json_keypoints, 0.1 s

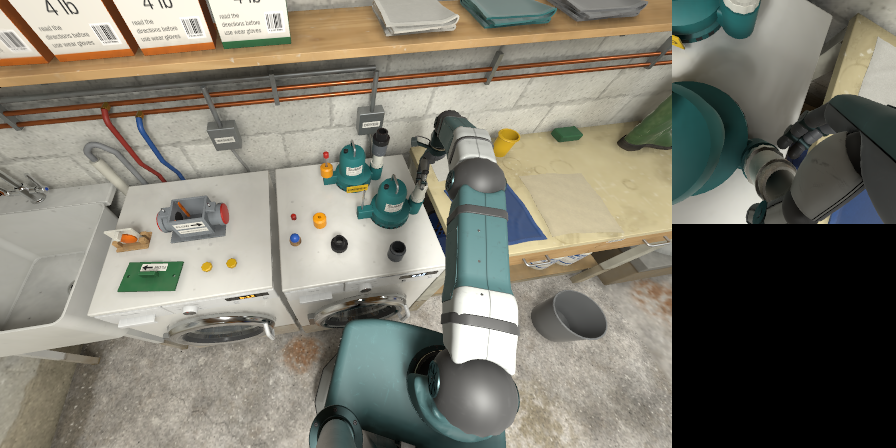R 695 57 146, -60 -3 -80, 80 4 -60, 61, tips 15 9 125, 21 85 126, 4 84 125. Base. Head 15 58. Camera 7 191 879, 51 14 -85, 26 -97 0
{"arm": {"points": [767.2, 60.7, 241.7, 662.7, 55.0, 170.5, 727.2, 58.5, 121.6], "thumb": [15.1, 8.6, 124.5], "index": [20.9, 84.9, 125.6], "middle": [4.2, 84.4, 125.1]}, "base": [0.0, 0.0, 0.000], "head": [0.262, 1.012]}

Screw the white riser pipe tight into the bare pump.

{"arm": {"points": [757.2, 92.9, 241.4, 664.8, 43.7, 170.2, 721.7, 74.0, 121.3], "thumb": [15.3, 8.0, 124.5], "index": [21.0, 85.3, 125.6], "middle": [4.3, 84.3, 125.1]}, "head": [0.260, 1.010]}
